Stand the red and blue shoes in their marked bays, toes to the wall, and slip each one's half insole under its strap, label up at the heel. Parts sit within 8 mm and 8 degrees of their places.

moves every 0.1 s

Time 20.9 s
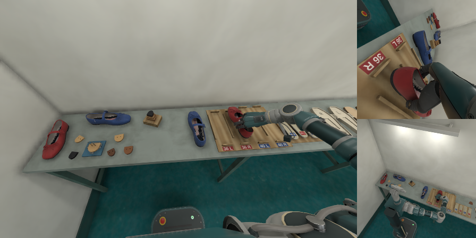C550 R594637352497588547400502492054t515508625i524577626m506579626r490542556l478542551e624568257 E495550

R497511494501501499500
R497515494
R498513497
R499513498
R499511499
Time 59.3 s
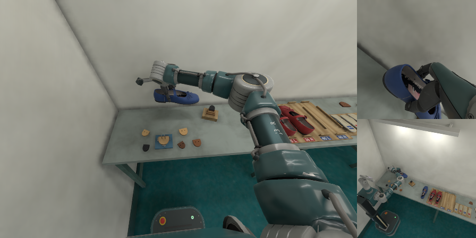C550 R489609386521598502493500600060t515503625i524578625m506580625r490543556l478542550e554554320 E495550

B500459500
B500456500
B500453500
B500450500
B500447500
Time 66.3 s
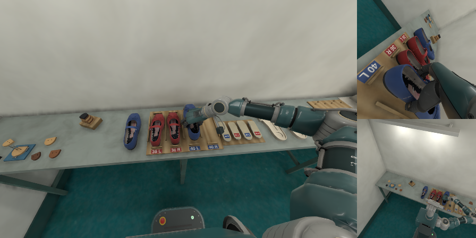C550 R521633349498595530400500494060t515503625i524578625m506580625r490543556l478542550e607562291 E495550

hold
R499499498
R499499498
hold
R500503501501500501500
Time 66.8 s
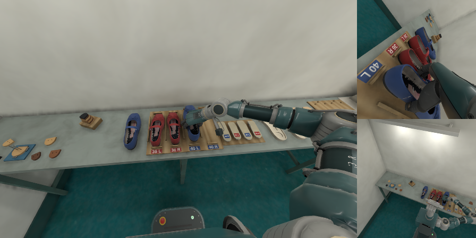C550 R521635349498595531400500494060t515503625i524578625m506580625r490543556l478542550e607562291 E495550

R500509504501500502500
R500514505
R499514503
R499513500
R499512499
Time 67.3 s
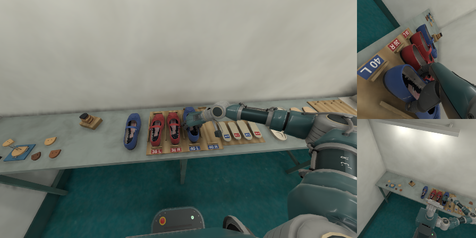C550 R521641351497595531400498494060t515503625i524578625m506580625r490543556l478542550e606566292 E495550

R499510499
hold
hold
hold
R499499499500500501500t501532497i498484497m500485496
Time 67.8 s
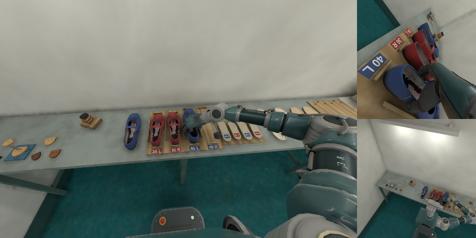C550 R521644351497595531400499494060t514503625i524578625m506580625r490543556l478542550e605567292 E495550

Rt500511500i499495499m500495499
R499498499t500499500i500501500m500501500
R499496498t500499500i500501500m500501500
R500489493t500499500i500502500m500502500e504492497
R500481488t500499500i500502500m500502500
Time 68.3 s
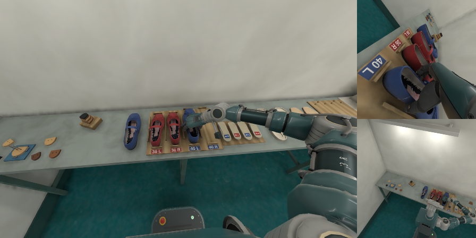C550 R521642350496595531400498494065t514500625i524579625m506582625r490543556l478542550e606566291 E495550

R500473487t500495500i500507500m500507500r500499501l500499501
R499466489t500493500i500514500m500513500r500499502l501497503
R497456494t501495500i500513500r500498506l500499504
R492451497500499499500t501500500r500499504l500499503
R476459497t500503500r500499507l501499506e494483510
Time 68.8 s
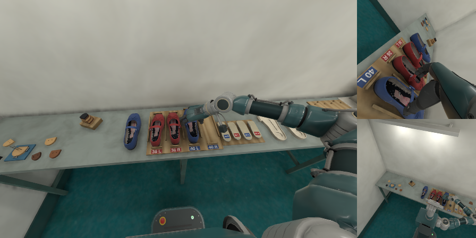C550 R519622347496595532400498493085t515495625i524595625m506595625r490541561l478540554e610559289 E495550

R459473496501499500500t500503500r500499505e482487522
R447488496502499500500t500503499r500499503e473492530
R444497496502499500500r500500501
R443502495502498500500r500500501
R443502495502498500500
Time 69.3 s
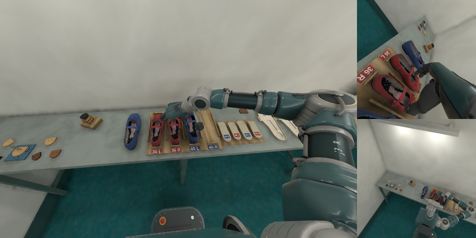C550 R494618345495594534400498491081t515499624i524595625m506595625r490540566l479539559e596556302 E495550

R443501495503499500500l500500501
R443501495503499500500e457503526
R443501495e453503524
R444502496502499500500e452504521
R444502495503499500500e450505518
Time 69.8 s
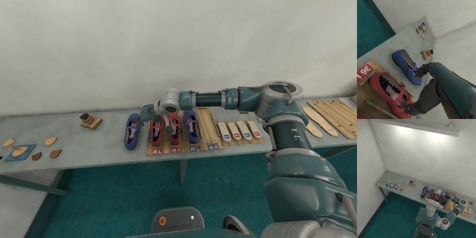C550 R469619343495593537401499489081t515499624i524595625m506595625r490540566l479539560e574558315 E495550

R444502495503498500500e448505515
R443501495e447504512
R444503496502499500500
R449510496503499500500
R457517496
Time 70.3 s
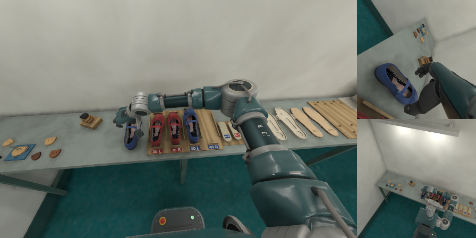C550 R442620342495592540401500487081t515499624i524595625m506595625r490540566l479539560e548560320 E495550

R474522497
R489522499
R499515500
hold
hold
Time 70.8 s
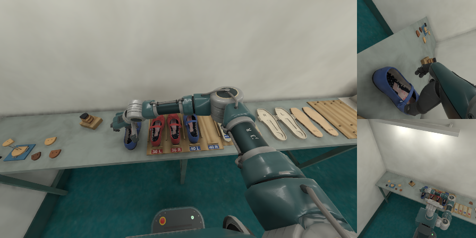C550 R435629341495591541401500487081t515499624i524595625m506595625r490540566l479539560e541566320 E495550

hold
hold
R500512499
R499524499501501500500
R499535499
R498536500500502500500e492520495
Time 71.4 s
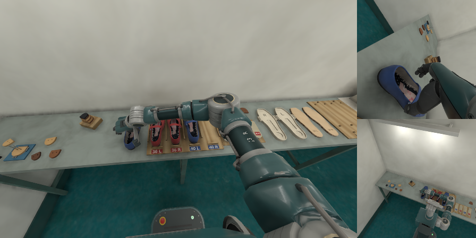C550 R435638342495591541401500488081t515499624i524595625m506595625r490540566l479539560e540571319 E495550

R499533500
R499524499
R500513498
R500505499
hold
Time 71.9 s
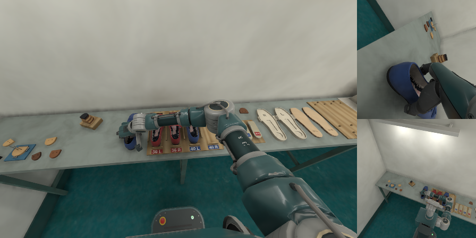C550 R435647342495591541401500489081t515499624i524595625m506595625r490540566l479539560e538577317 E495550

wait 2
Rt500507500i500495500m500495500
hold
Rt500507500i500495500m500495500
Rt500506500i500494500m500495500
Rt500501500m500495500
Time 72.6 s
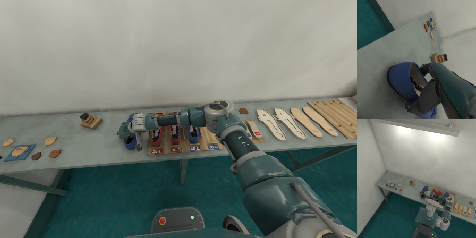C550 R435647342496591541401500489068t515506624i524588625m506589625r490540566l479539560e538577317 E495550

Ri500495500m500495500
Ri500495500m500499500
Ri500495500m500501500
Rt500510500i500497500m500496499
Rt501527498i499490499m500488498r500500497l500501498
Rt503542492i498482498m500481496l501500497
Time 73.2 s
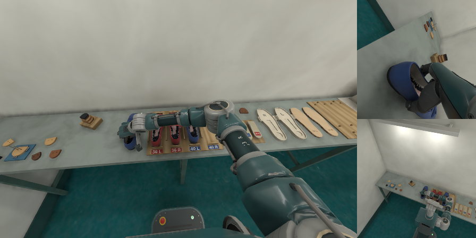C550 R435647342496591541401500489061t515508624i524583625m506585625r490540565l479539559e538577317 E495550

Rt503545489i498478497m499479495r500500497l501500497
Rt503545488i498477496m499478495r500500497l501500497
Rm499477495
Rr500500497l500500498
R499499499i498476496r500500497l500500498
R499493499
R499484499r499501497l500501498
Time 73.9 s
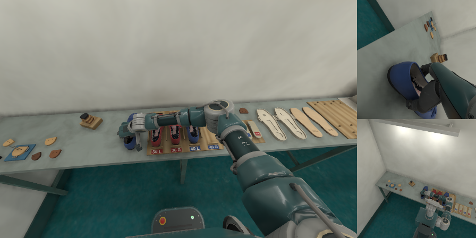C550 R435647342496591541401500489060t515509624i524583625m506585625r491540559l479539554e538577317 E495550

R500472499
R500462498
R500452498r500501499l500501499
R499446498e504467506
R500444499e504465505
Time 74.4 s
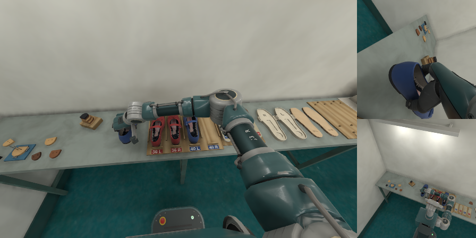C550 R435628342495591541401500489060t516509624i524583625m506585625r490541557l478541552e541566320 E495550

R500446498r500502499l500501499e504468503
R500456498e501474502
R499469499
R499485499
hold
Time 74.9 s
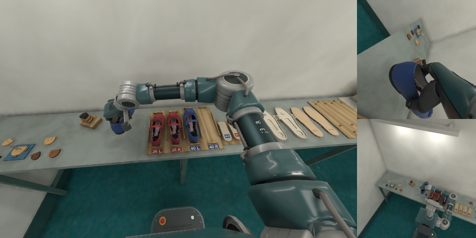C550 R434608342495591541401500489060t516509624i524583625m506585625r490543556l478542551e542553321 E495550

hold
hold
hold
R512500500501500500500
R525501501
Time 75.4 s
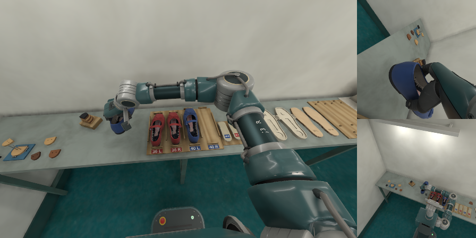C550 R435608342496591541401500489060t516509624i524583625m506585625r490543556l478542551e543553321 E495550

R542502503502500500500
R550502503502500500500e547500495
R556502504t501544488e551496492
R556502504502501499500
R556503505
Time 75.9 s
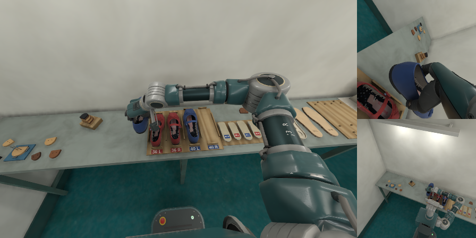C550 R460610344496590544401500490060t515509624i524583625m506585625r490543556l478542551e566553318 E495550

R555503505502501499500
R555503504
R555503504501500499500e547497476
R556503504502500499500e545496473
R555502504
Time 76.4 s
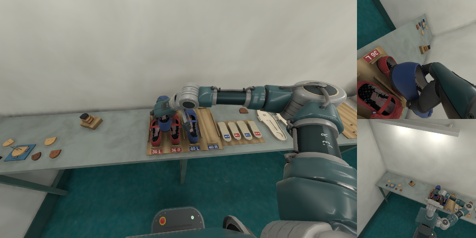C550 R488612347497589546401501490060t514509624i524583625m506586625r490543556l478542551e590553306 E495550

R555503504502501499500
R555502505
R556503505502501499500
R555502505
R555502504502500499500e529499464
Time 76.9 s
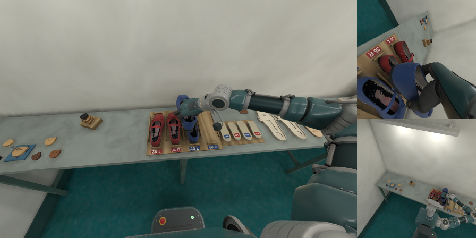C550 R513613350498588548400502491060t514509624i524583625m506586625r490543556l478542551e609554289 E495550

R555502505
R555503505502501499500
R554507505
R546517504502501499500
R535528503
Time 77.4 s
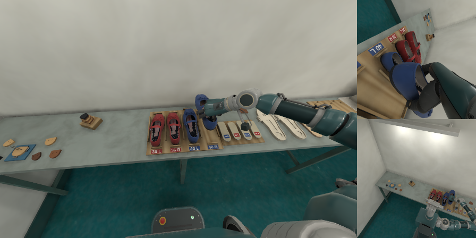C550 R543617353499586550400503492060t514509624i524583625m506586625r490543556l478542551e619556273 E495550

R519538501
R508541500t504544488
R501536499e496508507
R499527499
R499513499
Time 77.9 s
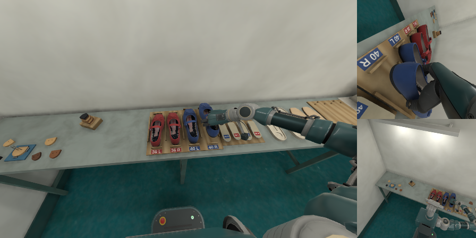C550 R549635354499586551400504492060t515509624i524583625m506585625r490543556l478542551e619560274 E495550

hold
hold
hold
hold
hold
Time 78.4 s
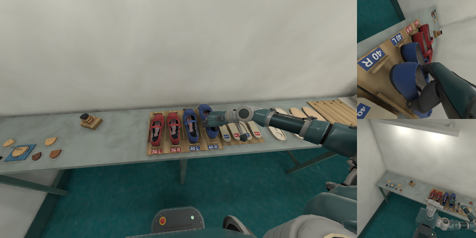C550 R549637353499586551400504492060t515509624i524583625m506585625r490543556l478542551e618561274 E495550

R498499499
hold
R498498499
hold
hold
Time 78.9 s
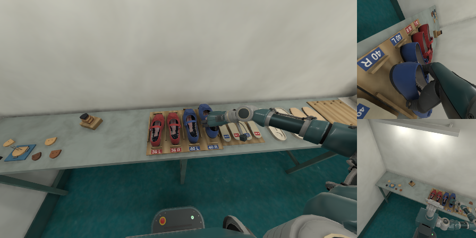C550 R548637354499586551400504492060t515509624i524583625m506585625r490543556l478542551e618561274 E495550

R499506497501500500500
R499513495
R499516495501500501500
R499514497
R499512498
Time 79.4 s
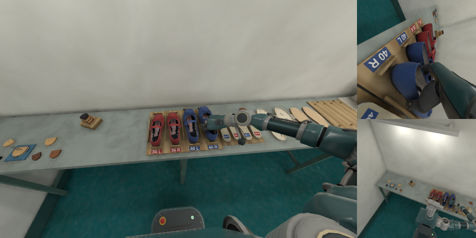C550 R548642353498586551400503492060t515509624i524583625m506585625r490543556l478542551e618563275 E495550

R498511498
R498507498
R499502499
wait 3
Rt501534494i499482498m500483497
R499498499t500512499i499494500m500494499
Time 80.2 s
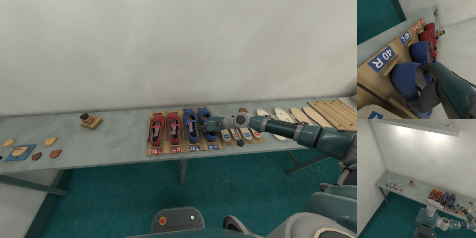C550 R548646352498586551400503492060t515509625i524583625m506586625r490543556l478542551e617564275 E495550

Rt500499500i500501500m500501500
R499496498t500499500i500501500m500501500
R499489493t500499500i500502500m500502500
R499481488t500499500i500502500m500502500
R499472487t500495499i500505500m500505500r500499501l500499501
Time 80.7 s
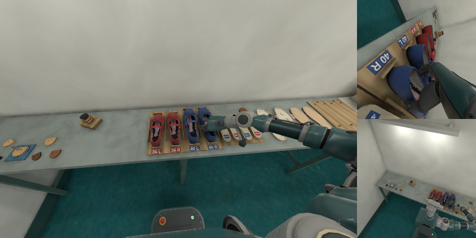C550 R549641350498586552400503492067t515506624i524586625m506588625r490543556l478542551e619563273 E495550

R500466490t500491500i500510500m500510500r500499502
R499457495t500492500i500509500m500510500r500498506l501498505
R498453497t500496500i500504500m500505500r500499504l501499504e505485491
R498458498m500499500r500499507l501499506
R499470498t500501500m500497500
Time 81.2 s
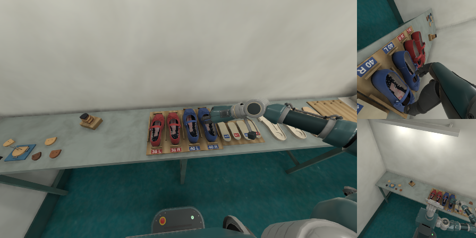C550 R549620348499586552400503492083t515498624i524595625m506597626r490541563l479539557e622556267 E495550

R499485499r500499503l500499503
R499494499r500500502
Rl500500501
R499499499
hold
Ri500501500m500499500
Rt500498500i498503500m499486498
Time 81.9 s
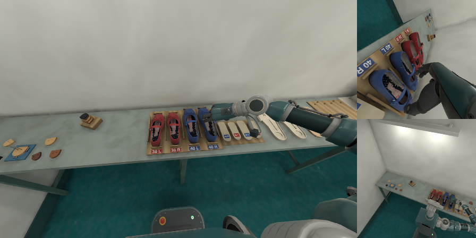C550 R549618348498586552400503492082t515498624i524596625m506595626r490541566l478539560e622555266 E495550

Rt500494500i495507500m499461481
Rt500491499i493508498m500455463
Rt500492499i494506498m501469457
Rm501487473
hold
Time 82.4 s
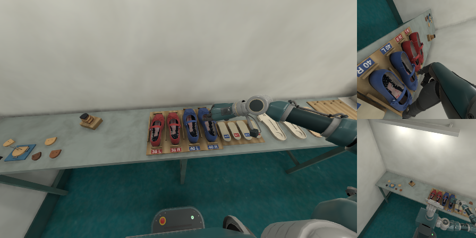C550 R549618348498586552400503492071t515488623i516603625m506545581r490541566l478539560e622555266 E495550

Rm500499494
hold
hold
hold
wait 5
R511500498t500510501i499494501
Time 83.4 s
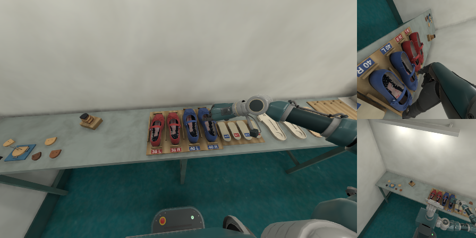C550 R549618348498586552400503492071t515488623i516604624m506544575r490541566l478539560e622555266 E495550

R524501498499500500500t500516501i499489501
R541502498498501501500t500515501i500488501
R549502498498501501500t500513500
R555502497498502501500t500513500i500492499
R555503497498502501500t500506500i500491499
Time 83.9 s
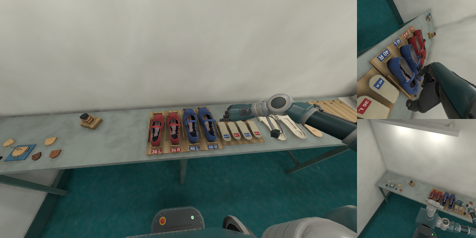C550 R571619347498587549400501494039t515511624i515586626m506544575r490541566l478539560e625555257 E495550

R556503497497502501500t500505500i500490499
R556503498t500503500i500495500
R556502498498501500500i500496500
R556503497498502500500t500501500i500497500
R555503497497502501500t501511499i501487499m500500498r500500498l500500498
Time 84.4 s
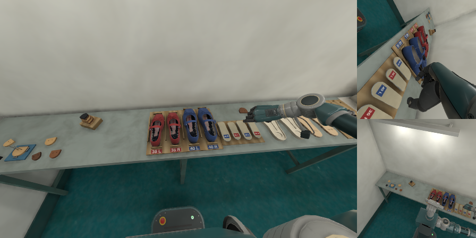C550 R600621346498589545400499496030t515515624i515577625m506544575r490541566l478539560e626555251 E495550

R554506497t500502500i500497500m500500499r500499500l501500500
R548514498498501500500t500499500i500503500
R538525498498501500500m500500501r500500501l500500501
R522528499
R509525499
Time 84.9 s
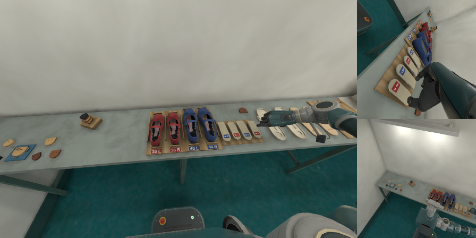C550 R618631346497590542400497498029t515516624i515577625m506544574r490540566l479539560e625557256 E495550

R501514499e498502507
R499505498e499499504
Re500498504
hold
hold
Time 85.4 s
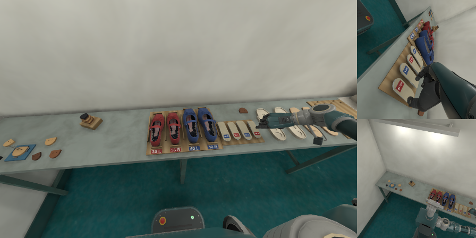C550 R619634346497590543400498498029t515516624i515577625m506544574r490540566l478539560e625557257 E495550

hold
R497511497499501500500
R495523495498501500500
R495528494498501500500
R496524495499501500500
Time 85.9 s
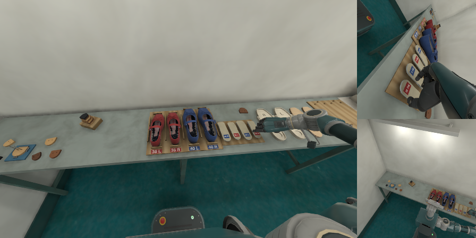C550 R618641345497591541400498499029t515516624i515577625m506544574r490540566l478539560e624559259 E495550

R497520496
R498516497
R499509499
hold
R498499499
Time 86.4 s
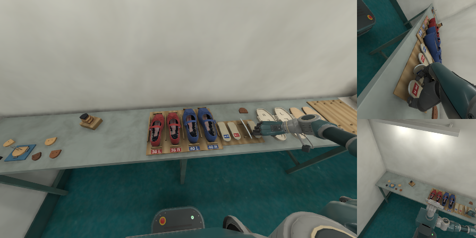C550 R617648344498591540400498499029t515516624i516577625m506544574r490540566l478539560e623561261 E495550

hold
hold
Ri499501501
hold
hold
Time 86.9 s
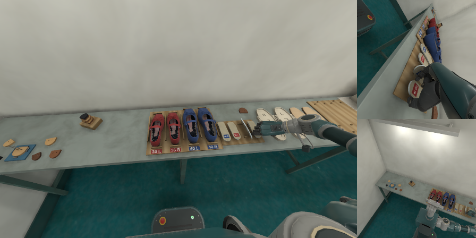C550 R617648344498591540400498499029t515516624i515577626m506544574r490540566l478539560e623561261 E495550

R499499499
Ri500501500
hold
Rt500502500i500497499
Rt500505500i500494499
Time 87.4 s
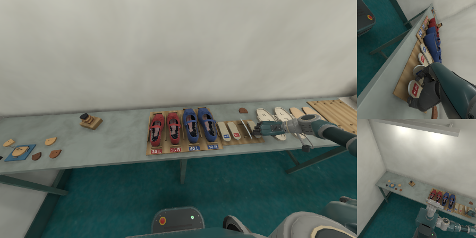C550 R617648344498591540400498499027t515517624i515576625m506544574r490540566l478539560e623561261 E495550

hold
Rt500504500i500496500
Rt500502500i500498500
Rt500507499i501492499m500500498r500500498l500500498
Rt501513498i502487498m500500497r500500497l501500497
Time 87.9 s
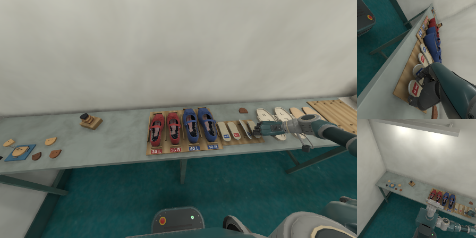C550 R617648344498591540400498499024t515520624i515573625m506544574r490540566l478539559e623561261 E495550

Rt501514497i502487497m500500497
Rt501515497i501486497m500500497r500500497l501501497
Rm500500497r500500497
Rm500500497r500500497l500500498
Rm500500497r500500497l500500498
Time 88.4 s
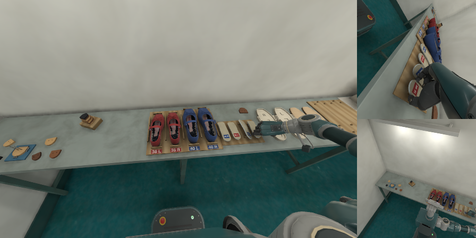C550 R617648344498591540400498499022t515521624i515572625m506544568r491540561l479540555e623561261 E495550

hold
Rm500500497r500501497l500501498
R499496499
R499491499m500500497l500501498
R499483499m500501498r499501499
R499476498
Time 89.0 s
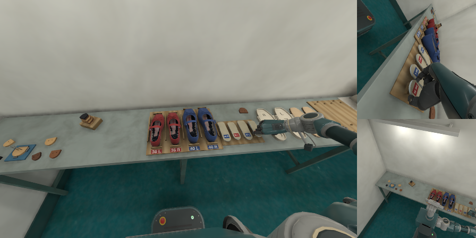C550 R617644344498591540400498499023t515521624i515572625m506544563r490541557l479541551e624560260 E495550

R499469499
R499464499i502486497r500501499l500501500
R498465499
R499472499
R499483499
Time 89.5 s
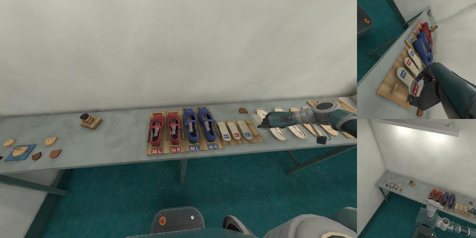C550 R618629344498591540400498500023t515521624i515572625m506545563r490542556l478542551e626556254 E495550

R499491499
hold
hold
hold
R487494497
R473488495499500500500
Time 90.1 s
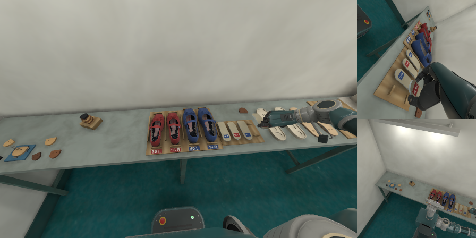C550 R614627343498592540400498499023t515521624i515572625m506545563r490542556l478542551e626556253 E495550

R457486492497499500500
R447490491495498500500
R440494491494498500500
R439495490494498499500
R439496489494498499500
